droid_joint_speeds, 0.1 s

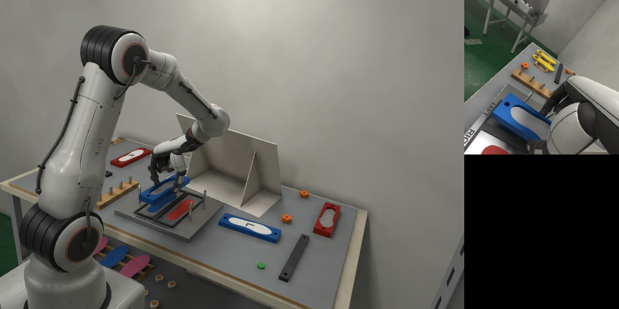R joints 7 17 109 21 77 -138, 537 81 105, -1 2 -100, 5 100 2, 31, tips 21 31 176, 21 103 178, 9 64 89, -14 61 79, -31 60 72. Torso joints 501. Base. Camera -344 -496 683, 85 34 -39, 42 -90 11

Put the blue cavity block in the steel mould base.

[-0.05, 0.18, 0.05, 0.12, -0.17, -0.15, 0.88, 0.000, 0.000, 0.000, 0.000, 0.000, 0.000, 0.000, 0.000, 0.000, 0.000, 0.000, 0.000, 0.000, 0.000, 0.000, 0.001, 0.000, 0.000, 0.00]
